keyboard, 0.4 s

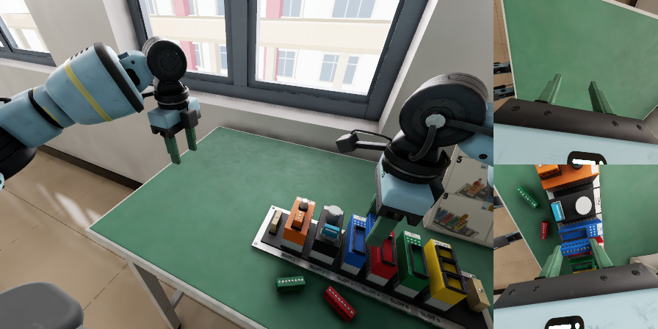R 220 302 229, -1 100 -1, 42 1 91, 51. L -153 288 435, 0 100 1, 43 -1 90, 53. Base. Camera 436, 0 60 80, 100 0 0

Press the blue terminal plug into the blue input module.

R> a8 f6 w2 x10
